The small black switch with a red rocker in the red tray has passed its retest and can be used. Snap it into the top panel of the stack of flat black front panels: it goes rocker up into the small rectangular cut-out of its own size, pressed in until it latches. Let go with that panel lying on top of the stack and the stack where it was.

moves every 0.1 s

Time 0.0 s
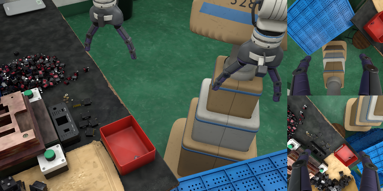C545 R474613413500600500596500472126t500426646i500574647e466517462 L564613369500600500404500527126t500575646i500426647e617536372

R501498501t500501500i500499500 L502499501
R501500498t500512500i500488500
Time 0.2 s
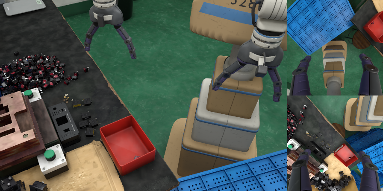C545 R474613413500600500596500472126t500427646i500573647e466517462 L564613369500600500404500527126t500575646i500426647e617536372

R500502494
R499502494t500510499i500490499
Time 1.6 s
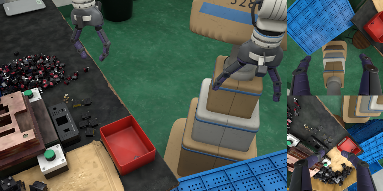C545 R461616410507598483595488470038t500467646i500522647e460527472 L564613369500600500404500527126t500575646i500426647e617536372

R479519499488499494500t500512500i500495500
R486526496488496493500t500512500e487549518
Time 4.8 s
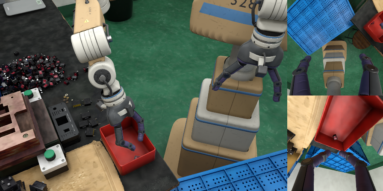C545 R494656361534591477556500583021t500481646i500518646e464578428 L564613369501600500404501527126t500575646i500426647e617536372

R500529501499501499500
R501528501
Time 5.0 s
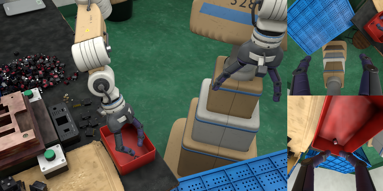C545 R493663360535591477556499583021t500481646i500518646e465581428 L564613369501600500404501527126t500575646i500426647e617536372

R502522501
R503518501
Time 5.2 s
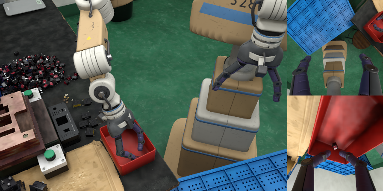C545 R494668360535591476556500583021t500481646i500518646e466584427 L564613369501600500404501527126t500575646i500426647e617536372

R503512500
R503508500
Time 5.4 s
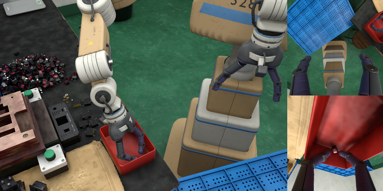C545 R494672360535591476556500583021t500481646i500518646e467585427 L564613369501600500404501527126t500575646i500426647e617536372

R502505501
R502503501
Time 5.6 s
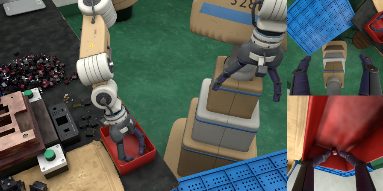C545 R494673360535591476556500583021t500481646i500518646e468586427 L564613369501600500404501527126t500575646i500426647e617536372

hold
hold
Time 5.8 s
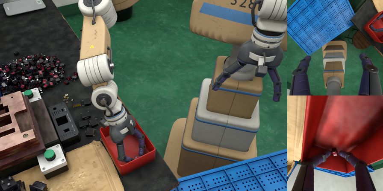C545 R494674360535591476556500583021t500481646i500518646e468586427 L564613369501600500404501527126t500575646i500426647e617536372

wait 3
R501499501
R501500500
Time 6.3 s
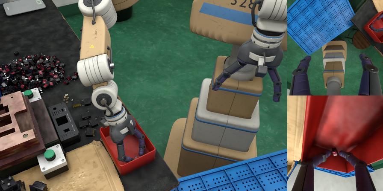C545 R494674360535591476556500583021t500481646i500518646e468586427 L564613369501600500404501527126t500575646i500426647e617536372

hold
R501498501
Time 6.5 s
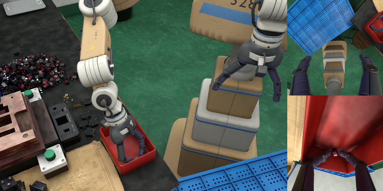C545 R494674360535591476556500583021t500481646i500518646e468587426 L564613369501600500404501527126t500575646i500426647e617536372

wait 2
Rt500505500i500496500
hold
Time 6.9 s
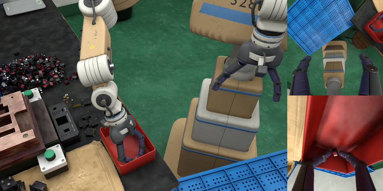C545 R494674360535591476556500583019t500482646i500518646e468586426 L564613369501600500404501527126t500575646i500426647e617536372

Rt500505500i500496500
Rt500505500i500496500
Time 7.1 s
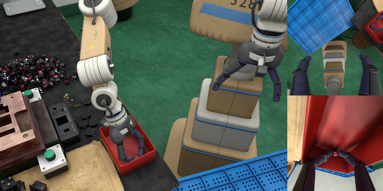C545 R494674360535591476556500583014t500485646i500515647e468586426 L564613369501600500404501527126t500575646i500426647e617536372

Rt500501499i500498499
Rt500504498i500493497
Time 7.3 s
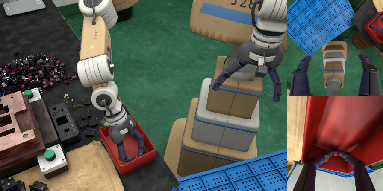C545 R494674360535591476556500583013t500486646i500515647e468586426 L564613369501600500404501527126t500575646i500426647e617536372

Rt500505498i500490496
Rt500506498
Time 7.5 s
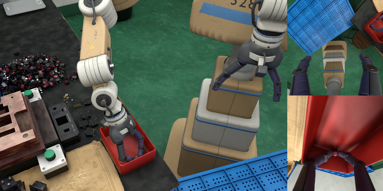C545 R494674360535591476556500583011t500486646i500514646e468586426 L564613369501600500404501527126t500575646i500426647e617536372

hold
hold
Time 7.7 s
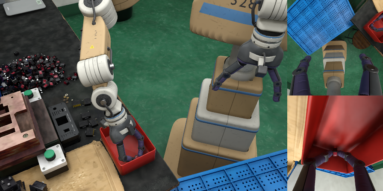C545 R494674360535591476556500583011t500486646i500514646e468586426 L564613369501600500404501527126t500575646i500426647e617536372

R501495502
R501491502
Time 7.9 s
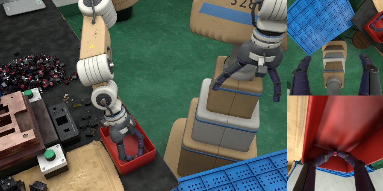C545 R494673360535591476557500583011t500486646i500514646e468586427 L564613369501600500404501527126t500575646i500426647e617536372

R500482504
R498474506500501500500
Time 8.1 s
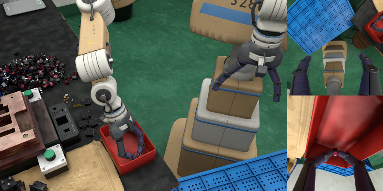C545 R494669361535591476557500582011t500486646i500514646e466585428 L564613369501600500404501527126t500575646i500426647e617536372

R495467508500504500500
R492464509500507500500
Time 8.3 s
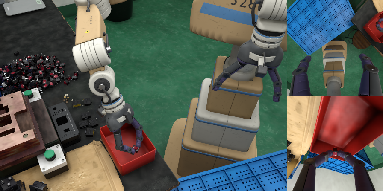C545 R492662362533591474560501580011t500486646i500514646e464582431 L564613369501600500404501527126t500575646i500426647e617536372

R489469509500513499500
R486477508500519499500
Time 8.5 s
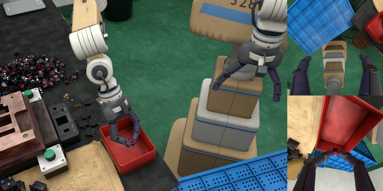C545 R489656364531590470569501573011t500486646i500514646e460579435 L564613369501600500404501527126t500575646i500426647e617536372

R483484509500523499500
R481487509501526499500
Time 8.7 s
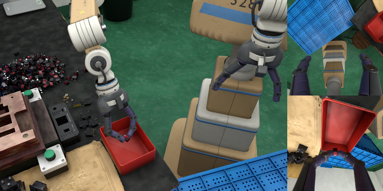C545 R485653366525590465581500559011t500486646i500514646e458578440 L564613369501600500404501527126t500575646i500426647e617536372

R480489509500529500500
R479491509500529500500
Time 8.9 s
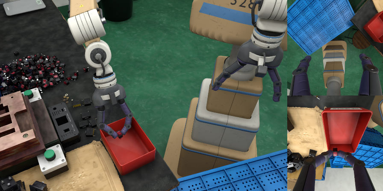C545 R480651367517590461592500540011t500486646i500514646e456577445 L564613369501600500404501527126t500575646i500426647e617536372

R479493511500528499500
R478496512500528499500
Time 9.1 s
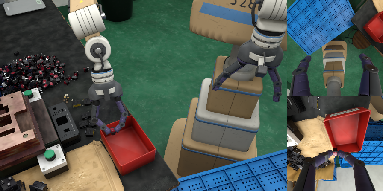C545 R475650370510590458598499521011t500486646i500514646e455576449 L564613369501600500404500527126t500575646i500426647e617536372

R476498513500529500500
R476499512500528500500
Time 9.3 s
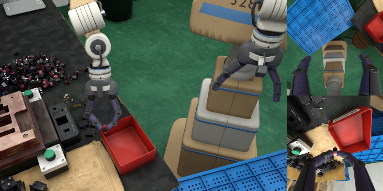C545 R469650372501590457600499500011t500486646i500514646e454576452 L564613369501600500404501527126t500575646i500426647e617536372

R477500513500528500500
R477500513500528500500
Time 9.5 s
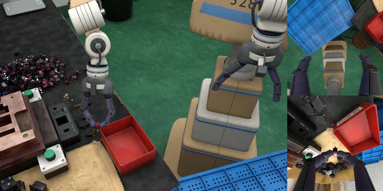C545 R464651375492590458598499479011t500486646i500514646e454576454 L564613369501600500404501527126t500575646i500426647e617536372

R477500513500528500500
R476500513500528500500e500497498
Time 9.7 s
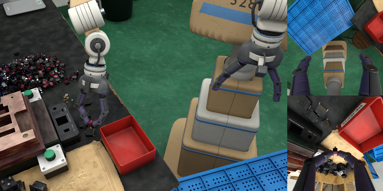C545 R458651377484590460591498460011t500486646i500514646e454575455 L564613369501600500404501527126t500575646i500426647e617536372

R475500513501529500500
R475500513500529500500
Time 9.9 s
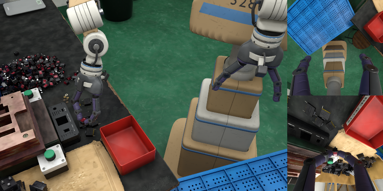C545 R452652380476591465581498441011t500486646i500514646e454575455 L564613369501600500404501527126t500575646i500426647e617536372

R476500513500528500500
R477501512500528500500
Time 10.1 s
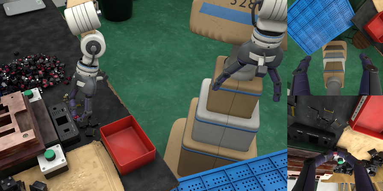C545 R447652383470591470567498426011t500486646i500514646e454575454 L564613369501600500404501527126t500575646i500426647e617536372

R479504509500525500500
R483508506501521501500
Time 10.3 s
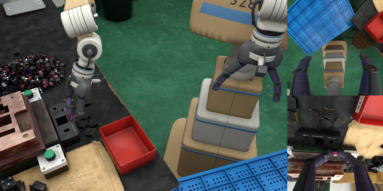C545 R442654385465591476553498415011t500486646i500514646e455576452 L564613369501600500404501527126t500575646i500426647e617536372

R487513504501516501500
R490518501500512500500
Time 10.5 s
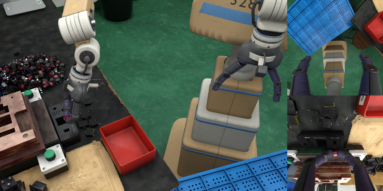C545 R439657385463591481543499410011t500486646i500514646e455577449 L564613369501600500404501527126t500575646i500426647e617536372

R494519499500508500500
R496516498500506501500
